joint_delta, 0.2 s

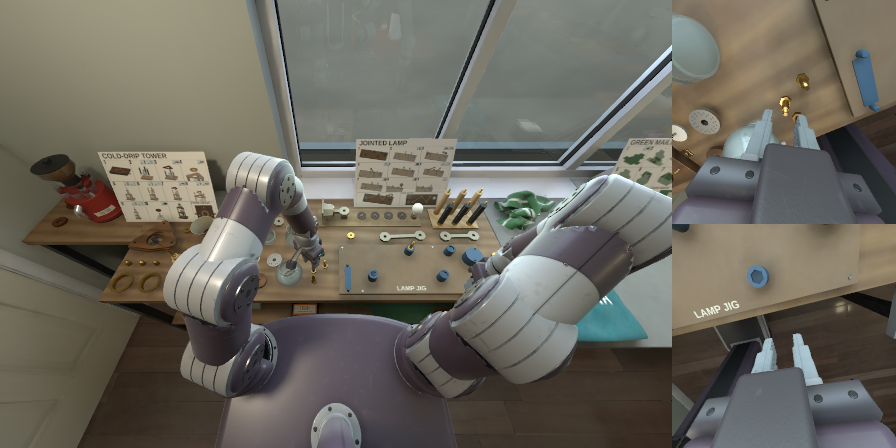R joints 50 6 43 107 0 24 -47, 253 -421 150, 0 0 -100, -5 -100 0, 26. L joints -18 27 35 104 0 15 -22, 375 87 81, 0 0 -100, -65 -76 0, 32. Torso joints 780. Base. Head 0 54. Camera 15 -2 816, 58 0 -81, 0 -100 0

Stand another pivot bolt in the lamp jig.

L499530510481499479502500
